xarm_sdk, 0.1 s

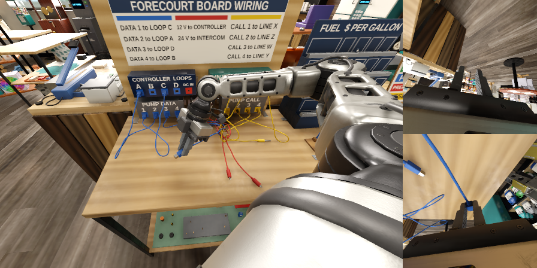R 380 -208 112, 5 44 -90, -99 12 0, 15. L 445 329 242, 65 0 -76, 0 100 0, 27. Base. Head -40 43. Camera 104 -54 472, 56 -47 -68, -64 -77 0
right.set_servo_cartesian([379.7, -208.4, 111.6, -180.0, 26.1, -97.0])
right.set_gripper_position(114)
left.set_servo_cartesian([445.3, 328.7, 242.1, 179.9, 40.2, 179.9])
left.set_gripper_position(206)
base.move(0.0, 0.0, 0.0)
head.move(-39.9, 43.0)

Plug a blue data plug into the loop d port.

right.set_servo_cartesian([386.4, -210.7, 118.6, -180.2, 26.8, -103.1])
right.set_gripper_position(1)
left.set_servo_cartesian([445.3, 329.1, 242.0, 180.0, 40.2, 179.9])
base.move(0.2, -0.1, 0.0)
head.move(-39.8, 43.0)
